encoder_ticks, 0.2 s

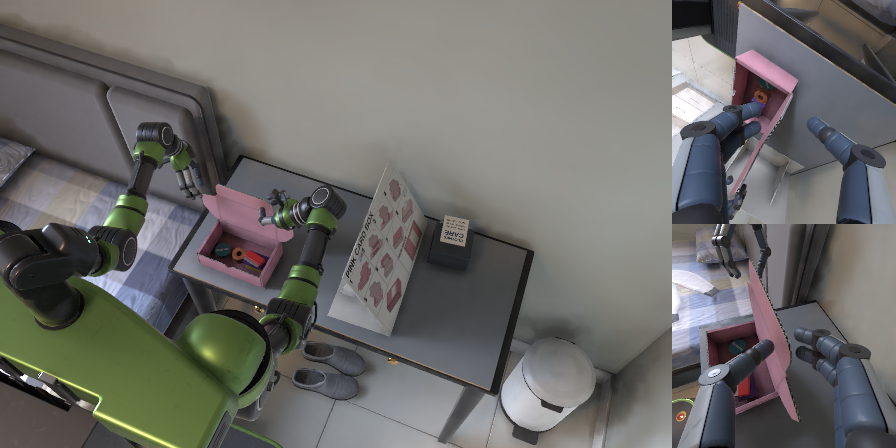R joints -7 32 64 58 -106 12, 675 38 245, 37 75 -55, 93 -33 18, 22, tips 0 -20 146, 12 19 146, -12 20 146. L joints 12 36 65 13 -77 -164, 684 278 195, -19 -42 -89, 89 31 -34, 50, tips 0 34 145, 12 -33 147, -12 -33 147. Torso joints 686. Base. Camera -159 -491 1633, 51 20 -84, 37 -93 1
1973,2417,2774,2712,842,2184,22,0,-20,146,12,19,146,-12,20,146,2190,2455,2782,2193,1173,185,50,0,34,145,12,-33,147,-12,-33,147,686,0,0,2048

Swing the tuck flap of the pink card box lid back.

1972,2418,2772,2710,844,2184,14,0,-14,146,12,15,146,-12,16,146,2190,2454,2783,2193,1172,185,50,0,35,145,12,-33,147,-12,-33,147,686,0,0,2048
